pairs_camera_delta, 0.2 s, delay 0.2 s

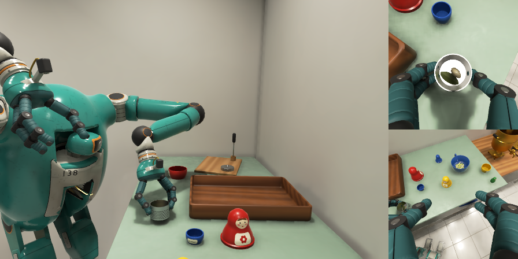R -248 14 510, 66 75 -10, -31 15 -94, 79, tips 0 -49 145, 12 47 147, -12 47 147. L -107 236 813, 27 91 -32, -85 7 -53, 50, tips 0 34 145, 12 -34 146, -12 -33 147. Base. Camera 404, 2 -99 -16

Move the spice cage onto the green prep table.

R: position x=+0 y=+0 z=+0 grip=+1 thumb thumb_x=+0 thumb_y=+0 thumb_z=+0 index index_x=+0 index_y=+0 index_z=+0 middle middle_x=+0 middle_y=+0 middle_z=+0 | L: position x=+0 y=+4 z=+0 grip=-15 thumb thumb_x=+0 thumb_y=-16 thumb_z=-3 index index_x=+0 index_y=+11 index_z=-3 middle middle_x=+0 middle_y=+13 middle_z=-2 | base forward=+0 left=+0 turn_left=+0.0
